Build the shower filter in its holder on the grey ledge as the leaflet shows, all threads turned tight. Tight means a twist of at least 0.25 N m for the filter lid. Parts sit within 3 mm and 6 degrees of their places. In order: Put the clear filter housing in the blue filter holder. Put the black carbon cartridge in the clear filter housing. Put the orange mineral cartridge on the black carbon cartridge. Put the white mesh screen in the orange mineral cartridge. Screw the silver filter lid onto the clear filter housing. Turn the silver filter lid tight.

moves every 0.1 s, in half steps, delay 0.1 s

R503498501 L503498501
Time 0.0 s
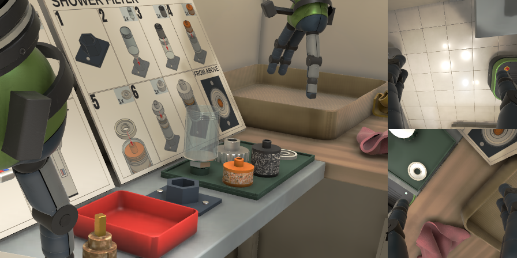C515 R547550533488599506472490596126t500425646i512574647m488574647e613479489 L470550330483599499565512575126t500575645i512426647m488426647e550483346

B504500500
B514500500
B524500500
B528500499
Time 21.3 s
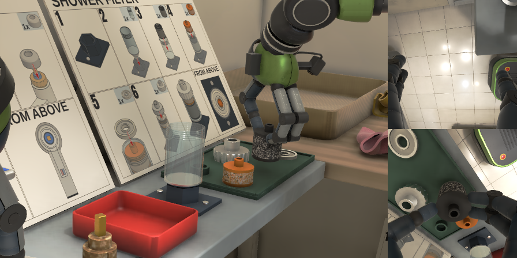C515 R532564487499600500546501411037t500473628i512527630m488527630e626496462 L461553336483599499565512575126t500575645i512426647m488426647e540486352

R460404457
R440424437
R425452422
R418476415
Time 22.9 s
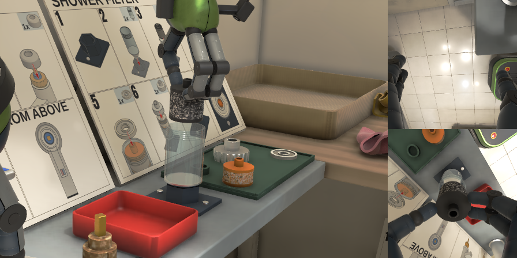C515 R501545456500600500547500412037t500472629i512527630m488527630e595485453 L461553336483599499565512575126t500575645i512426647m488426647e541486352

R503502501
R504506502499500498500
R504512502
R504516502
R503524501
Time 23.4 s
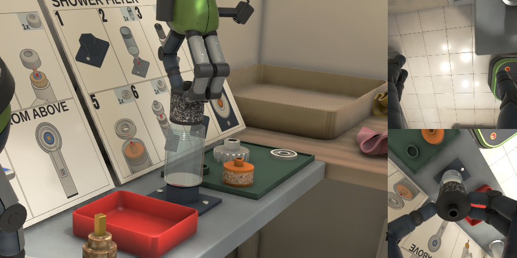C515 R501546456501600499547499412037t500472629i512527630m488527630e595485453 L461553336483599499565512575126t500575645i512426647m488426647e541486352

R503530501
R503530501
R503526501
R503522501
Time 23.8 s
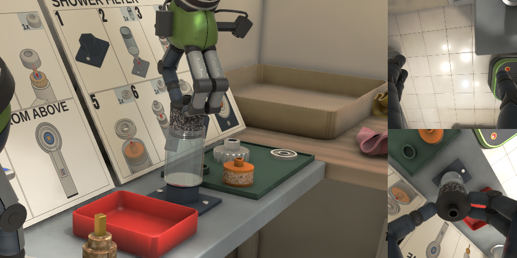C515 R501551456501600499547499412037t500472629i512527630m488527630e594484453 L461553336483599499565512575126t500575645i512426647m488426647e541486352

R503518501
hold
hold
hold
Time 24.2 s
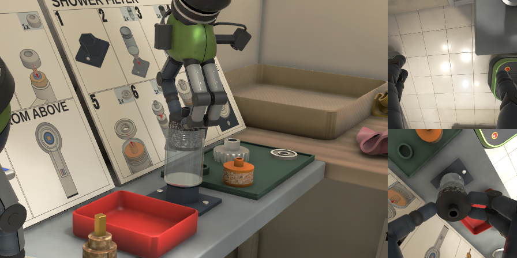C515 R501555456501600499547499412037t500472629i512527630m488527630e593484453 L461553336483599499565512575126t500575645i512426647m488426647e541486352

Rt500507498i500494498m500494498
Rt500502499i500498499m500498499
Rt500499500i500501500m500501500
Rt500498500i500502500m500502500
Rt500497500i500503500m500503500
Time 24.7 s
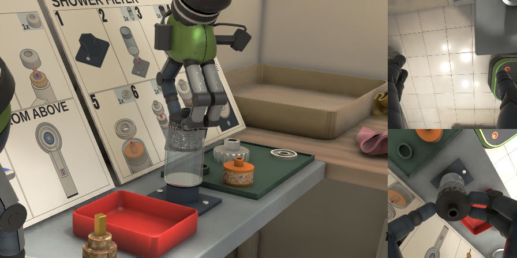C515 R501555456501600499547499412040t500471629i512528630m488528630e593484453 L461553336483599499565512575126t500575645i512426647m488426647e541486352

Ri500503500m500503500
hold
Rt500499500
R503496501m500501500
R504476502
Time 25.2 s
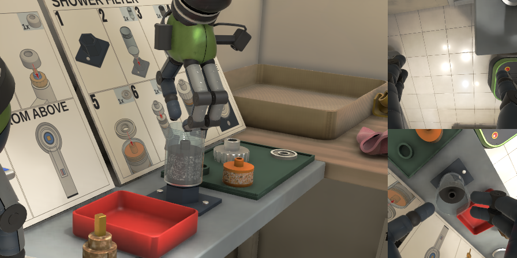C515 R501555456501600499547499412045t500468629i512531630m488531630e593484453 L461553336483599499565512575126t500575645i512426647m488426647e541486352

R508454505
R527442523
R550446544500498500500
R573474565500496500500
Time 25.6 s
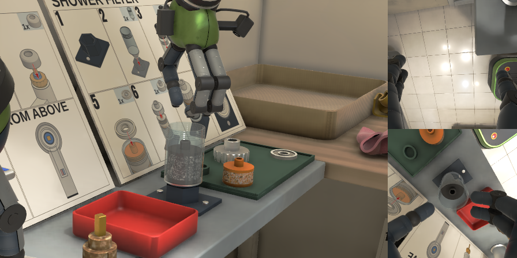C515 R502549457500600499547499412046t500468629i512531630m488531630e596485454 L461553336483599499565512575126t500575645i512426647m488426647e541486352

R581504574500494500500
R576538570
R562560558501496502500
R545570540
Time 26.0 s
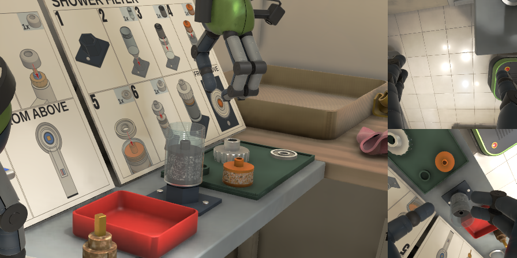C515 R514548468500600499549499413046t500468629i512531630m488531630e609492458 L461553336483599499565512575126t500575645i512426647m488426647e541486352

R533568529503496501500
R524554518
R519542514
R513524508
